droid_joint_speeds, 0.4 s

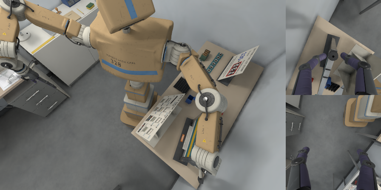R joints -16 132 7 107 -64 35 34, 317 -488 447, 0 0 -100, 0 100 0, 126, tips 0 -74 146, 0 74 147. L joints 107 35 -141 50 -64 37 -152, 475 488 318, 0 -1 -100, 19 -98 1, 38, tips 0 28 146, 0 -27 147. Torso joints 650. Base. Camera 516 261 1149, -38 -17 -91, -29 96 -5

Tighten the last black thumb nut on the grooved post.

[0.00, 0.00, 0.00, 0.00, 0.00, 0.00, 0.00, 0.00, 0.000, 0.000, 0.000, 0.000, 0.000, 0.000, -0.19, 0.03, 0.56, -0.31, -0.44, -0.32, 1.47, 0.70, 0.000, 0.000, 0.000, 0.000, 0.000, 0.000, 0.000, 0.000, 0.000, 0.000]
